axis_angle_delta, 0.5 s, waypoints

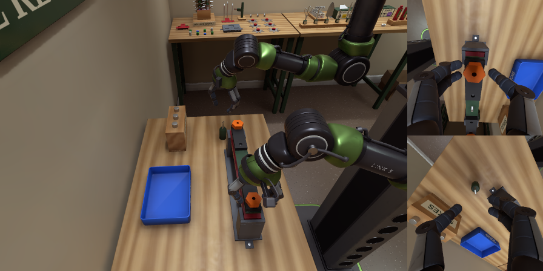R 448 -236 175, 1 0 -100, -81 59 -1, 48, tips 0 -33 146, 12 32 147, -12 31 147. L 403 163 176, 0 0 -100, 100 -2 0, 48, tips 0 33 145, 12 -31 146, -12 -32 146. Base. Camera 513 455 684, 2 -72 -69, -100 1 -3

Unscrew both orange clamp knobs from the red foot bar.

right position: -2.2 5.7 3.5; rotation: 0.00 0.01 -1.00 23.6; thumb: 0.0 0.1 0.0; index: 0.0 0.1 -0.1; middle: 0.0 0.0 -0.1
left position: 0.0 0.0 0.0; thumb: 0.0 -0.1 0.0; index: 0.0 0.0 0.0; middle: 0.0 0.0 0.0
base: 0.0 0.0 0.0
